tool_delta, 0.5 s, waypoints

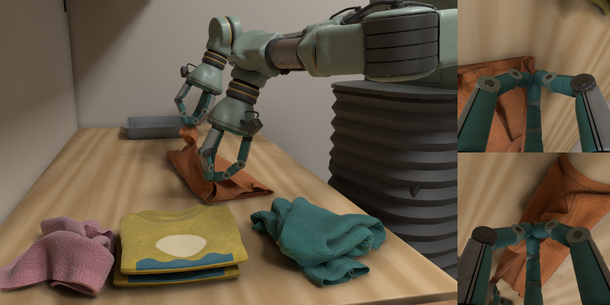R -99 186 1050, -39 91 -16, 88 42 25, 0, tips 0 -9 143, 7 2 141, -8 3 142. L -32 237 771, -35 93 -14, -55 -32 -77, 0, tips 0 9 143, 5 -5 141, -6 -4 141. Base. Camera 289, 0 24 97, 100 0 0

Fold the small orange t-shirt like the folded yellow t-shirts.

R506555515510499493522t500522485i475487478m527485477 L511482504491495508522t500478486i476515479m526515477 B500500500
